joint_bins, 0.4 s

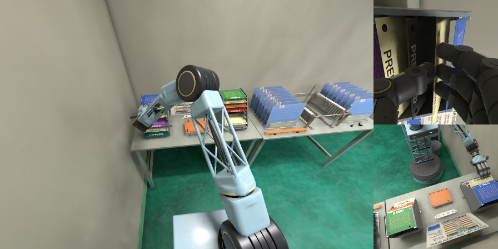R joints -13 49 30 98 47 -55 -44, 893 396 243, 94 2 -35, 35 0 94, 0, tips 0 -11 174, 30 8 177, 0 8 177, -30 9 177. Torso joints 500. Base. Head -6 43. Camera 23 194 877, 73 -8 -68, -11 -99 0

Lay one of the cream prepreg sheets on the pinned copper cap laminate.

119 116 129 166 107 70 159 0 128 128 129 128 128 128 128 128 128 128 128 128 128 128 128 128 128 128
